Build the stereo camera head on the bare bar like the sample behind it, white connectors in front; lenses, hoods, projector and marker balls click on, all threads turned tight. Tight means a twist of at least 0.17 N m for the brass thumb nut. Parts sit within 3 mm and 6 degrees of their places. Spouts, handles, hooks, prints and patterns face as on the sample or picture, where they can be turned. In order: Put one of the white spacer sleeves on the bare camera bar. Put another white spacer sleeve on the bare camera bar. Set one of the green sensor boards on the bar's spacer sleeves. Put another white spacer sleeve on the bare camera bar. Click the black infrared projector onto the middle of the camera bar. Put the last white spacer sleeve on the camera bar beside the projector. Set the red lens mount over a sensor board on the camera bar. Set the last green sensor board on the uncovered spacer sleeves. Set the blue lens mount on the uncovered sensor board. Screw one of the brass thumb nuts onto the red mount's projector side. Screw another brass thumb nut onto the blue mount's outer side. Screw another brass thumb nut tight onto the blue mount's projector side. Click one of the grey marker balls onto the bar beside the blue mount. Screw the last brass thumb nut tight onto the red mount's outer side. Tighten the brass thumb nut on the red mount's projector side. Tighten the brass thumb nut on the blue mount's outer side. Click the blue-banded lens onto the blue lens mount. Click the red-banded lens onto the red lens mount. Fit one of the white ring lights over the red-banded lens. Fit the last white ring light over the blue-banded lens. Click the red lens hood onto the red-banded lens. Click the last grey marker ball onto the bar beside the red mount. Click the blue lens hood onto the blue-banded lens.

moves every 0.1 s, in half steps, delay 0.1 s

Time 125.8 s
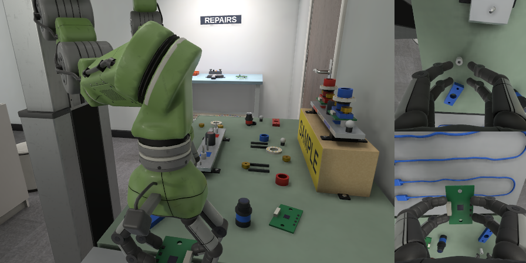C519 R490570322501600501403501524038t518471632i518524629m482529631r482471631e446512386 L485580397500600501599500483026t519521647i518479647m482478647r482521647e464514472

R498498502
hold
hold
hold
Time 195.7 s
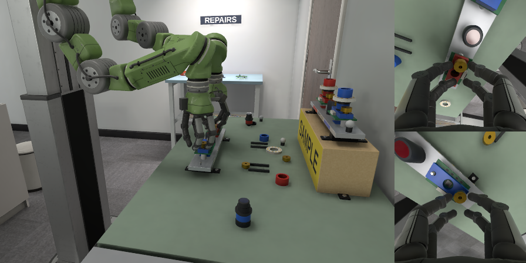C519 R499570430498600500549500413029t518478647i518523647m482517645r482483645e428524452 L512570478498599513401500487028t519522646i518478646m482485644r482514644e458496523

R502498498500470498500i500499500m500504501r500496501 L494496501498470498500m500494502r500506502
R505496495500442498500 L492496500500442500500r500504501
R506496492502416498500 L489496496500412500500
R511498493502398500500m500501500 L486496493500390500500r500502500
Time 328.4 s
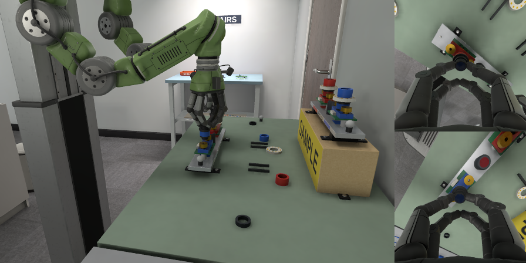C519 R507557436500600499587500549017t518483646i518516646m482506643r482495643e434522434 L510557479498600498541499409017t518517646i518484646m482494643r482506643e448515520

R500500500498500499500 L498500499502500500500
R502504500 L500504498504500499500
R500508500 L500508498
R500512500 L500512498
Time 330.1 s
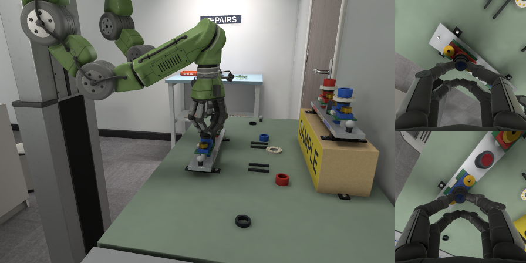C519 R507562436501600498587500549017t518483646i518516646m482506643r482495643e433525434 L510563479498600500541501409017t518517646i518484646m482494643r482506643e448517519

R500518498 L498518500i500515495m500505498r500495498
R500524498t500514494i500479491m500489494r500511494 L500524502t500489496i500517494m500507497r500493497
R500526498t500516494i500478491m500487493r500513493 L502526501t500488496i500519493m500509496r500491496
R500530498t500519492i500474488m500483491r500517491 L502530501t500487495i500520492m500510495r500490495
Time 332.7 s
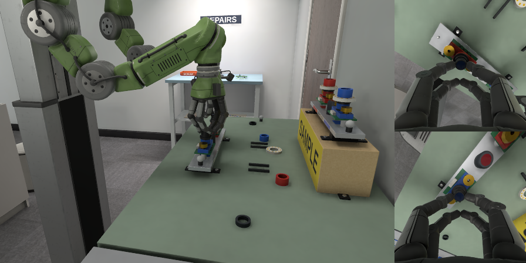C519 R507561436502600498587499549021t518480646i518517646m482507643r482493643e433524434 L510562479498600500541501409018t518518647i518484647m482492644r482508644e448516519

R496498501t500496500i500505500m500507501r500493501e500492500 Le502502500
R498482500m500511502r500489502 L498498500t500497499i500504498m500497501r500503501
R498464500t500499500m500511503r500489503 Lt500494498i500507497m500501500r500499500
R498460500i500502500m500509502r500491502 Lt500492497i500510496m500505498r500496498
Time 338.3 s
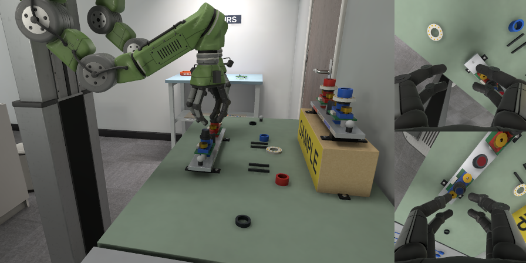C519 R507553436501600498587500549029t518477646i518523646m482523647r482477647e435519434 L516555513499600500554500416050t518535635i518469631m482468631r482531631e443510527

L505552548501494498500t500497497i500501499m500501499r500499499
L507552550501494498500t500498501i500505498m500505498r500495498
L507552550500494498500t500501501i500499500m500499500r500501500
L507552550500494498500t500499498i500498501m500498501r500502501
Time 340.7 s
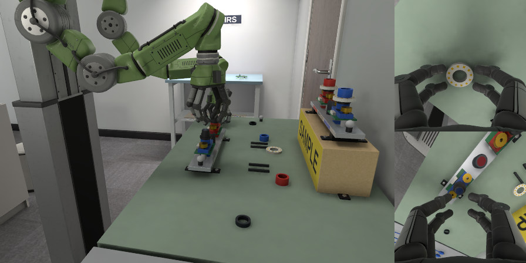C519 R507553436502600498587499549029t518477646i518523646m482523647r482477647e435520434 L520590540500600500563500422047t518531631i518468631m482468631r482531631e444522530

L498506500t500493500i500505500m500505500r500495500
L498502500500502500500i500505500m500505500r500495500
Lt500496500i500505500m500505500r500495500
L498502500500498500500i500505500m500505500r500495500
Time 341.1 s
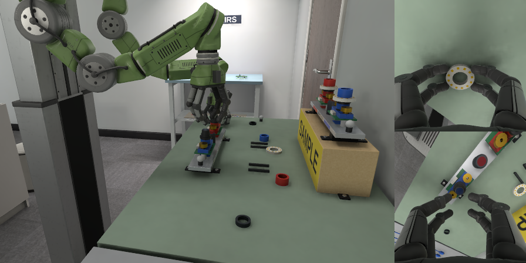C519 R507553436502600498587500549029t518477646i518523646m482523647r482477647e435519434 L521592540500600500562500422035t518525631i518473631m482473631r482527631e444522530

Lt500503500i500505500m500499500r500495500
Li500505500m500499500r500501500
Lt500500499i500502499m500503499r500498499
L496502499t500497499i500505498m500507498r500494498
Lt500494498i500508497m500510497r500490497
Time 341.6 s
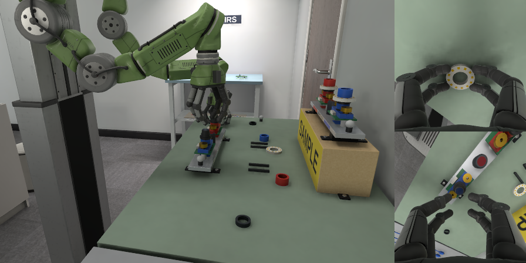C519 R507553436502600498587500549029t518477646i518523646m482523647r482477647e435519434 L521592540500600500563500423033t518525630i518477630m482475630r482525630e444522530

Li500508497
hold
L496494501
L496484499
L499462494
L496438484
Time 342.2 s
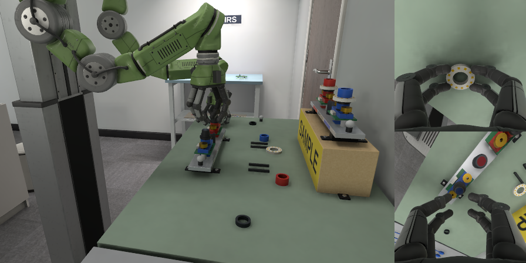C519 R507553436501600498587500549029t518477646i518523646m482523647r482477647e435519434 L520590540500600500563500423032t518525630i518477630m482475630r482525631e444522530

L495416462
L493406434500502500500
L490404404
L488412386
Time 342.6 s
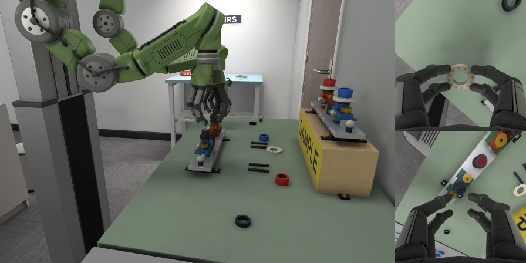C519 R507553436501600498587500549029t518477646i518523646m482523647r482477647e435519434 L519572530501600500563500422032t518525630i518477630m482475630r482525631e442517529

L486434378499502502500
L485458374
L487478374
L486492378498502500500
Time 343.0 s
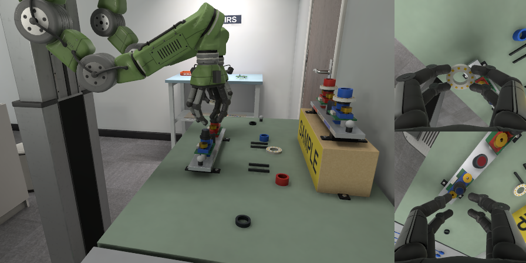C519 R507553436501600498587500549029t518477646i518523646m482523647r482477647e435519434 L517560508500600501562500422032t518525630i518477630m482475630r482525631e444515526

L487502392
L489508410
L493512442
L495514470
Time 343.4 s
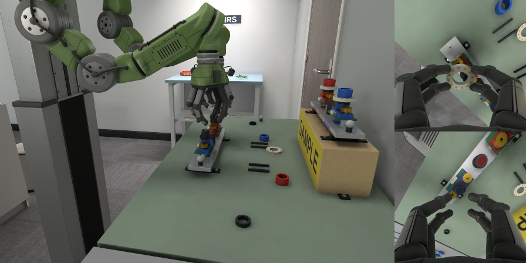C519 R507553436501600498587500549029t518477646i518523646m482523647r482477647e435519434 L515560483500600501561500421032t518525630i518477630m482475630r482525631e449515519

L496510491
L498504499
hold
hold
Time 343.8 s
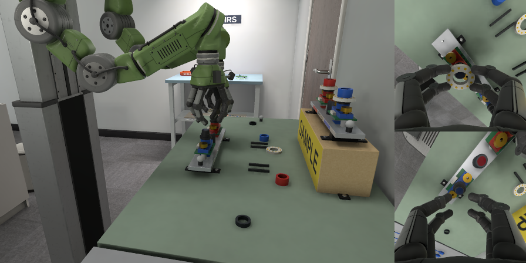C519 R507553436502600498587500549029t518477646i518523646m482523647r482477647e435519434 L515562481500600500561500421032t518525630i518477630m482475630r482525631e450516519

hold
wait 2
L496500501498500500500
L497504503496500501500
L499510502
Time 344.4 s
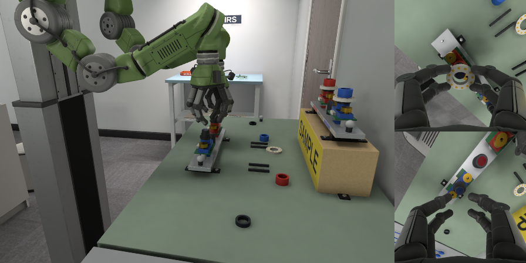C519 R507553436501600498587500549029t518477646i518523646m482523647r482477647e435519434 L514562481500600499561499421032t518525630i518477630m482475630r482525631e449516520

L498514500
L498516500
L498516500
L498516500
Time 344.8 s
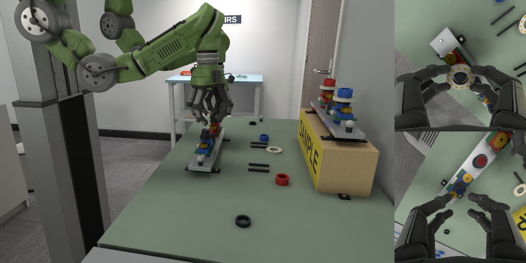C519 R507553436501600498587500549029t518477646i518523646m482523647r482477647e435519434 L514566481499600498561499421032t518525630i518477630m482475630r482525631e449518520

L498512500
L498506500
hold
hold
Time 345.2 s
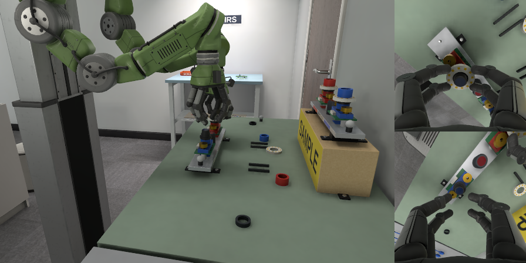C519 R507553436502600498587500549029t518477646i518523646m482523647r482477647e435519434 L514568481500600498561499421032t518525630i518477630m482475630r482525631e449518520

L498500500
L498502500
L498504500
L498502500500502500500t500497499i500505498m500506498r500492497
L498500500t500499499i500502499m500502499r500497499
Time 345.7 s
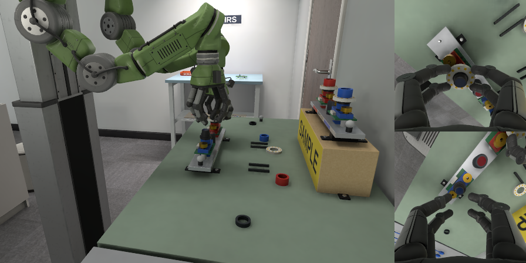C519 R507553436501600498587500549029t518477646i518523646m482523647r482477647e435519434 L514569481499600498561499421032t518525630i518477630m482475630r482525631e449518520

L498500500500502500500t500501500i500499500m500499500r500501500
Lt500502500
L498500500500498500500t500503500i500498500m500498500r500502500
Lt500503500i500497500m500497500r500503500
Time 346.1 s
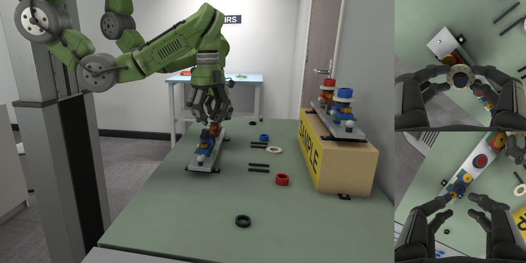C519 R507553436502600498587500549029t518477646i518523646m482523647r482477647e435519434 L514569481499600498560499420035t518526630i518476630m482474630r482526631e449518520

L498496500t500503500i500496500m500496500r500504500
L498478500i500496500r500503500
L498458500i500497500
L498438500
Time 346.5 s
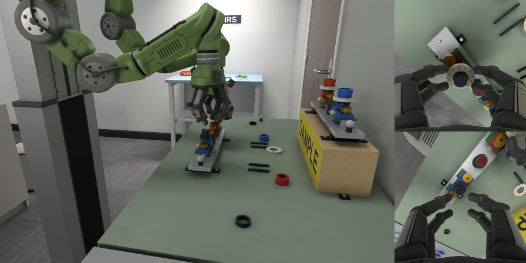C519 R507553436501600498587500549029t518477646i518523646m482523647r482477647e435519434 L514566481499600498561499421042t518530630i518472630m482470630r482530631e449517520

L498430500
L498452500
hold
hold
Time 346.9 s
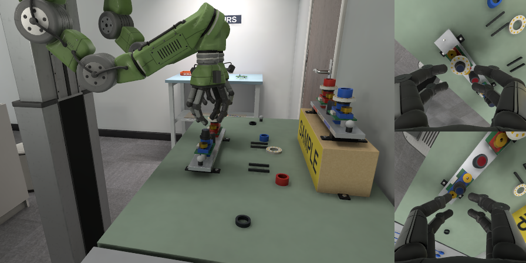C519 R507553436501600498587500549029t518477646i518523646m482523647r482477647e435519434 L514555481500600498561499421043t518530630i518470630m482470630r482530631e450513519

hold
hold
B507503500
B519507500
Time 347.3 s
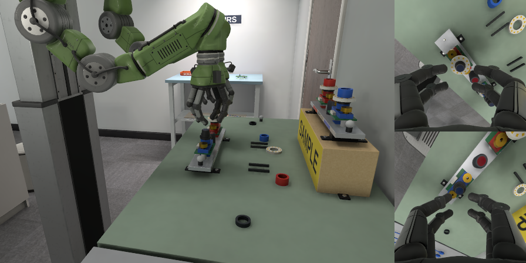C519 R507553436501600498587500549029t518477646i518523646m482523647r482477647e435519434 L514555481499600498561499421043t518530630i518470630m482470630r482530631e450513519

B532512500
B541516500
B546518500
B545518500
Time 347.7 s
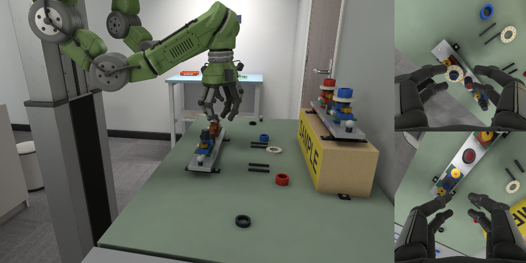C519 R518552437502600498587499549029t518477646i518523646m482523647r482477647e447520436 L525555482500600498561499421043t518530630i518470630m482470630r482530631e463513521

B539515500
B529511500
B515506500
hold
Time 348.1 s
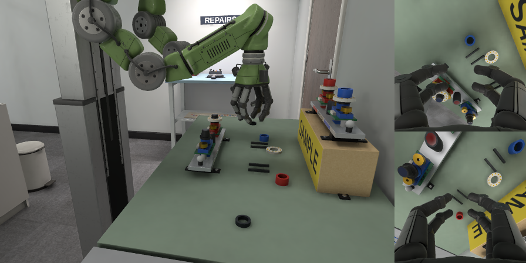C519 R540554441501600498587500549029t518477646i518523646m482523647r482477647e466519438 L547556486499600498561499421043t518530630i518470630m482470630r482530631e481513524

hold
hold
hold
hold
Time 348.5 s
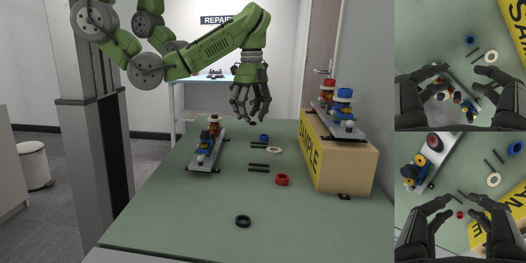C519 R537553441502600498587499549029t518477646i518523646m482523647r482477647e466519438 L544555485500600498561499421043t518530630i518470630m482470630r482530631e481513524

hold
hold
hold
hold
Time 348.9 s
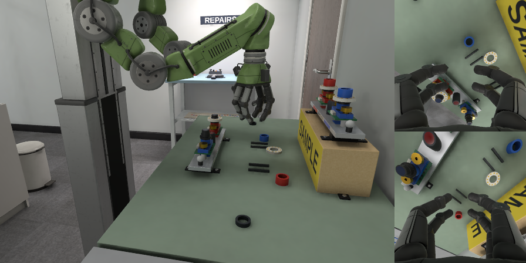C519 R539553441501600498587500549029t518477646i518523646m482523647r482477647e466519438 L547555486499600498561499421043t518530630i518470630m482470630r482530631e482513524

hold
R501500496t500494500i500506500m500506500r500494500 L501500496500494500500t500501500i500498500m500499500r500501499
R507502488500498500500t500492500i500508500m500508500r500493500 L508502490500486500500
R517512469500494500500 L517508477500464500500m500499500r500501500
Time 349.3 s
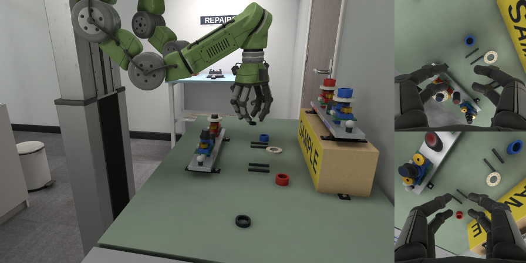C519 R539553440502600498587499549035t518474646i518526646m482526647r482474647e467520438 L546555485499600498564499423045t518530630i518470630m482470630r482531630e483513523

R525526449500488500500e517496486 L526520463500442500500
R535546428500484502500e524494478 L533544449502424500500e519510483
R543560412502482500500r500499500 L535564440502412500500
R548570405502480500500 L538580436502404500500
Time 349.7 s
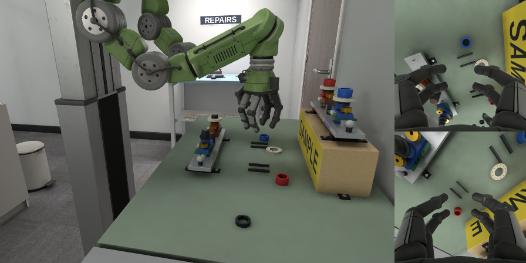C519 R545561428500600499582501557045t518470646i518531646m482531647r482470647e472519434 L552562477500600499591500459046t518531630i518469630m482469630r482531631e490515517

R546572407500480500500 L541584437500406498500
R539566419500482498500 L534582445500416498500
R529554438500486498500 L529568456500430498500
R516534463500492498500 L516544474498452499500
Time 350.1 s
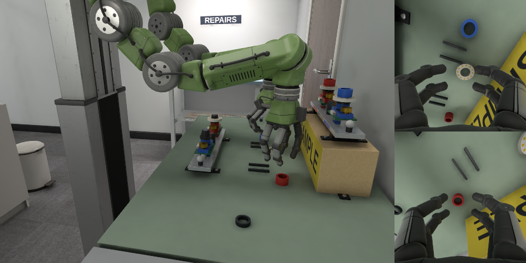C519 R554574411499600500574500567045t518470646i518531646m482531647r482470647e479519429 L560578465499600501599500516046t518531630i518469630m482469630r482531631e497516510

R506516482500496498500 L506522488498474499500
L500508498
hold
L499500502
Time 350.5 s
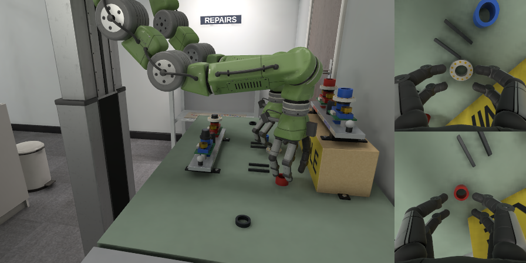C519 R556579405500600501571500570045t518470646i518531646m482531647r482470647e482518426 L562585461499600501592500539046t518531630i518469630m482469630r482531631e501515506

hold
hold
hold
R500498502
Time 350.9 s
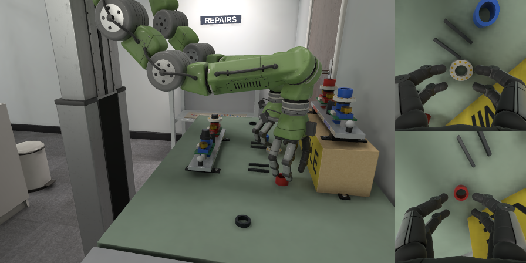C519 R556579406500600501571500570045t518470646i518531646m482531647r482470647e482518426 L563585461500600500592500538046t518531630i518469630m482469630r482531631e501515507

R500498502
L499498502
hold
hold
hold
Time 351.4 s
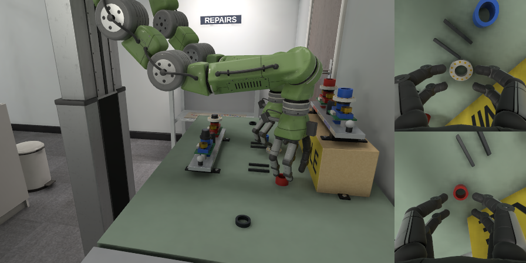C519 R557579406500600501571500570045t518470646i518531646m482531647r482470647e482518426 L563585461500600500592500538046t518531630i518469630m482469630r482531631e501515507

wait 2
R499504502 L499504502
R499510502 L500512502
R500520502 L501524504500500498500
R500528502498500500500t500502500i500498500m500497500r500503500 L500530502
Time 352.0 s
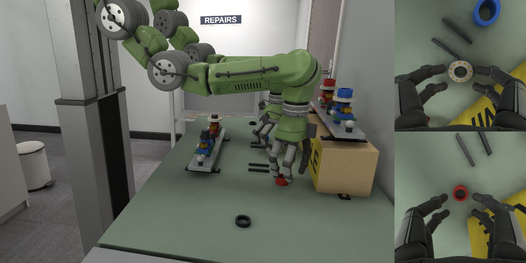C519 R557581406500600501572500570045t518470646i518531646m482531647r482470647e482518426 L563587461500600500592500538046t518531630i518469630m482469630r482531631e501515506

R499524502t500508500i500492500m500491500r500508500 L500526502
R499514502t500503500i500498500m500498500r500502500 L499516502t500496500i500503500m500503500r500497500
R498506500t500505499i500493498m500493498r500507498 L497508503t500494500i500505500m500505500r500495500
Rt500502500i500498500m500498500r500502500 Lr500495500
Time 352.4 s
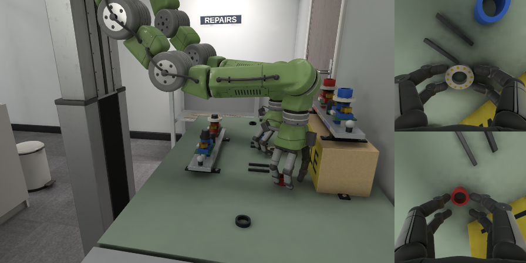C519 R557586406500600500571500570035t518475646i518526646m482525646r482475646e483518426 L563592461500600500592500538041t518528630i518471630m482471630r482529630e501516506

Rt500504500i500496500m500496500r500504500 Lt500496500i500505500m500505500r500495500
Rt500503501i500497501m500497501r500503501 Lt500502500i500505500m500500501r500495500
Rt500500501i500500501m500499500r500501500 Lr500495500
Rt500505498i500492498m500493498r500507498 Li500500501m500500501r500500501
